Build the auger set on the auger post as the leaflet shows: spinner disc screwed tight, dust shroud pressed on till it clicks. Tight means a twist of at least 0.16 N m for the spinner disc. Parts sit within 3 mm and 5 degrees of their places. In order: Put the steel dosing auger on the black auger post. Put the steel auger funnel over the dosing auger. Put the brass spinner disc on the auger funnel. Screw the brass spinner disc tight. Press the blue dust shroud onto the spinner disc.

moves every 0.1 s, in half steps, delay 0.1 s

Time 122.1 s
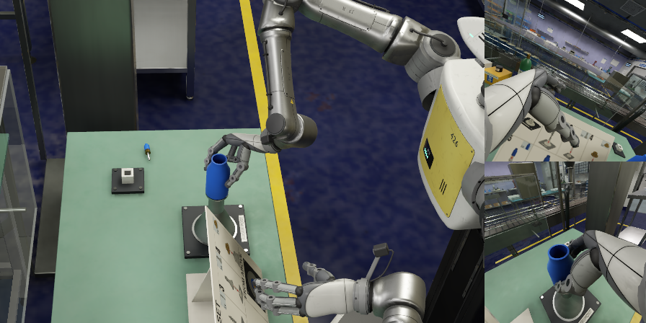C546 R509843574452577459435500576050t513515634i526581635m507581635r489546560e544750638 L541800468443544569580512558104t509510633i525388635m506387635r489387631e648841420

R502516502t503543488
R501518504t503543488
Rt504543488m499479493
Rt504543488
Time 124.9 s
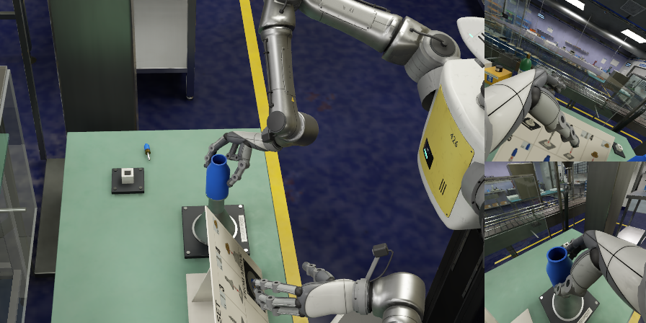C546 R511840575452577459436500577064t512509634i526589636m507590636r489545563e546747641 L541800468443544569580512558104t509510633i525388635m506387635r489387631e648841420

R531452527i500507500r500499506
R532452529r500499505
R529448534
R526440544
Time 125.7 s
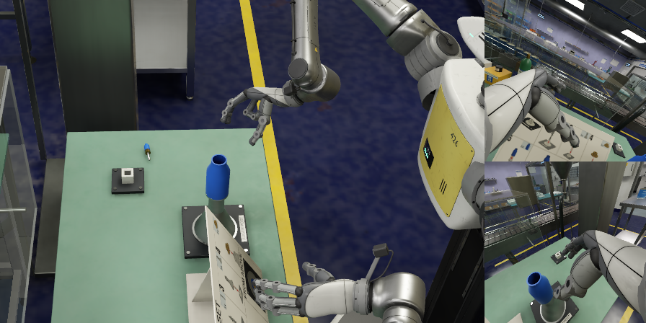C546 R521817592452577459435500576078t511504634i526598636m507598636r489544571e564731663 L541800468443544570580512558104t509510633i525388635m506387635r489387631e648841420

R503432577
R503442565
R504460545
R501482520
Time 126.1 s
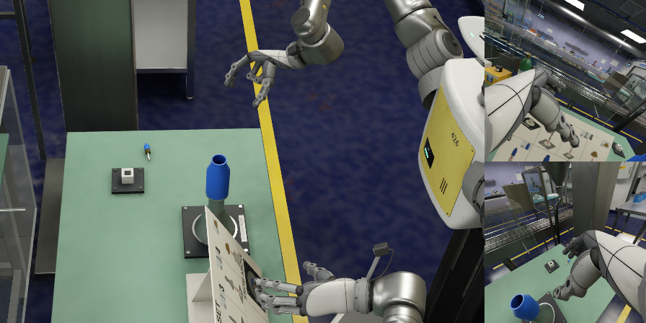C546 R522803608452577459435501576077t511504634i526598636m507598636r489544571e588730683 L541799468443544569580512558104t509510633i525388635m506387635r489387631e648841420

hold
hold
hold
hold
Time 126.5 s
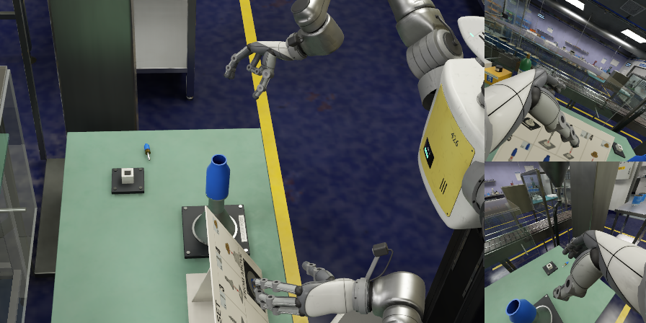C546 R522801611452578459435501576077t511504634i526598636m507598636r489544571e592731686 L541800468443544569580512558104t509510633i525388635m506387635r489387631e648841420

hold
R504498501
hold
hold
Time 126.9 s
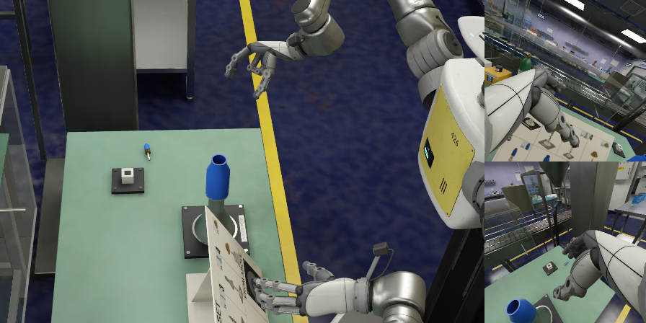C546 R522801611452577459435500576077t511504634i526598636m507598636r489544571e592731686 L541800468443544569580512558104t509510633i525388635m506387635r489387631e648841420

R502498500
hold
hold
hold
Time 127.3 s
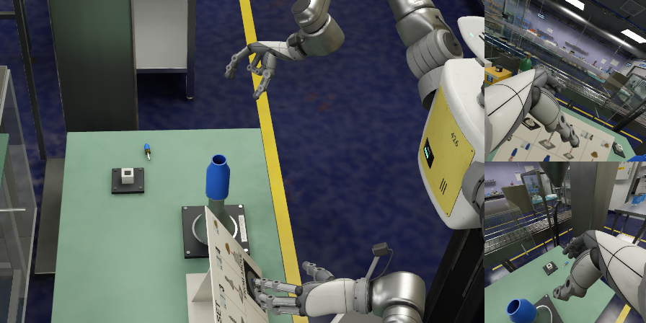C546 R522801611452577459435500576077t511504634i526598636m507598636r489544571e592730686 L541800468443544569580512558104t509510633i525388635m506387635r489387631e648841420

hold
hold
hold
hold
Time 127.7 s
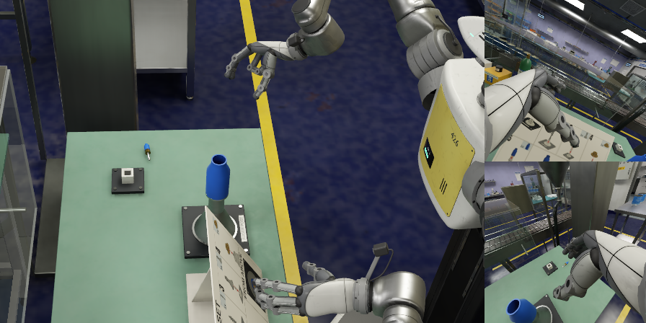C546 R522801611452577459435500576077t511504634i526598636m507598636r489544571e592730686 L541800468443544569580512558104t509510633i525388635m506387635r489387631e648841420

done
